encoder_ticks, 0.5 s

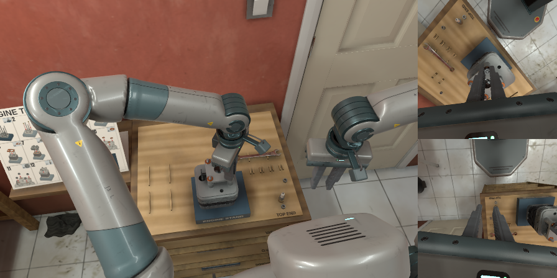R joints 140 37 -110 140 -54 71 102, 343 -152 284, 0 0 -100, 21 98 0, 27. L joints 130 23 -115 125 -62 66 145, 436 69 234, 0 0 -100, -84 54 0, 12. Torso joints 634. Base. Camera -5 151 1017, 59 -4 -81, -12 -99 -4
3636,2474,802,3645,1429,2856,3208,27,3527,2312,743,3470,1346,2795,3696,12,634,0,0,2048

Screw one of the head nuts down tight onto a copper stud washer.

3637,2474,802,3645,1430,2856,3208,27,3449,2337,837,3471,1302,2880,3162,0,633,0,0,2048
